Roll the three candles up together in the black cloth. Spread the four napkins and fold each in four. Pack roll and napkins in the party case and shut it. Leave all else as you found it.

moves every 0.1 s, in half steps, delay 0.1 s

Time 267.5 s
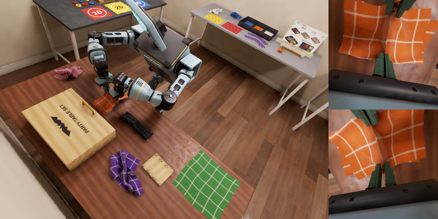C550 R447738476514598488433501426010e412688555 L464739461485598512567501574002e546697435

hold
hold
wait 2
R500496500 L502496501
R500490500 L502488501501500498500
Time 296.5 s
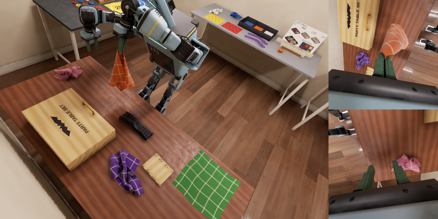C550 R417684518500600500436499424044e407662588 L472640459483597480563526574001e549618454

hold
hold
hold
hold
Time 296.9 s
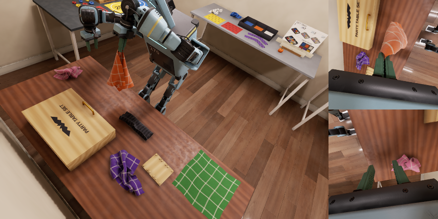C550 R417684518500600500436499424044e407662588 L472640459483597480563526574001e549618454

hold
hold
hold
hold
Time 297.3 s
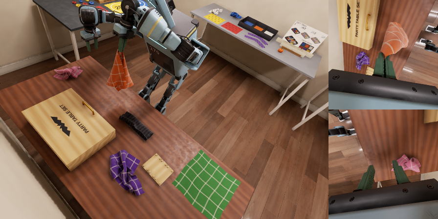C550 R417684518500600500436499424044e407662588 L472640459483597480563526574001e549618454

hold
hold
hold
hold
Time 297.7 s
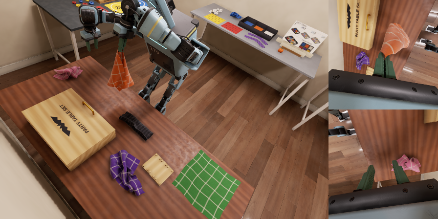C550 R417684518500600500436499424044e407662588 L472640459483597480563526574001e549618454

hold
hold
hold
hold
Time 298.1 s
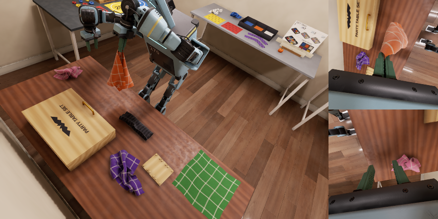C550 R417684518500600500436499424044e407662588 L472640459483597480563526574001e549618454

hold
hold
R503502499498502499506 L500500500499496502500
R506504499498504496500e499496504 L500500500501494503500
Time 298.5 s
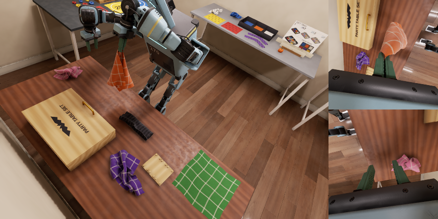C550 R417684518500600499435499424044e407662588 L472640459483597480562526574001e550618454

R511504498495504494500e499498512 L500500500502488501500
R516504494490506493500 L500500500503484502500
R522508493487508491500 L500500500504478505500
R526512494486510488500 L501502498504476505500
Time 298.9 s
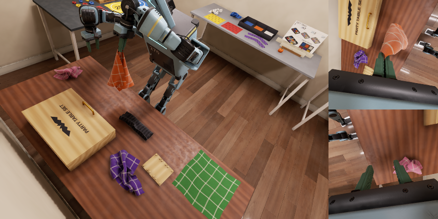C550 R420685517504600494432498426050e407663591 L472640459483597480554526580001e550618453

R526508494486512488500 L500500500504474505500
R524508492486510488500 L500500500505474506500
R524510492485510487500 L500500500505474506500
R524508492485510487500 L500500500504474505500
